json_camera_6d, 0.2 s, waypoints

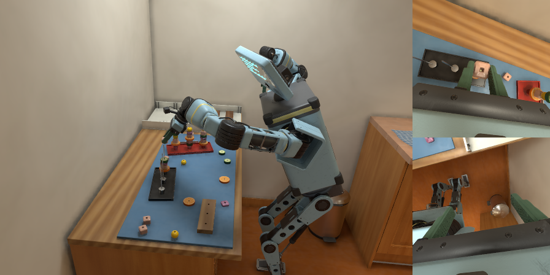R 347 -303 1895, -3 89 45, 9 -44 89, 110. L -194 7 1472, -62 71 34, -3 -45 89, 28. Base. Camera 1761, 2 -89 -45
{"right": {"position": [0.347, -0.303, 1.895], "rotation": [-0.996, -0.064, 0.070, 0.091, -0.443, 0.892], "gripper": 0.110}, "left": {"position": [-0.194, 0.007, 1.472], "rotation": [-0.787, -0.540, -0.297, -0.029, -0.449, 0.893], "gripper": 0.028}, "base": [0.000, 0.000, 0.000]}

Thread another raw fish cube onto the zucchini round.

{"right": {"position": [0.347, -0.303, 1.895], "rotation": [-0.995, -0.064, 0.070, 0.091, -0.443, 0.892], "gripper": 0.110}, "left": {"position": [-0.201, 0.017, 1.477], "rotation": [-0.785, -0.543, -0.297, -0.027, -0.449, 0.893], "gripper": 0.025}, "base": [0.000, 0.000, 0.000]}
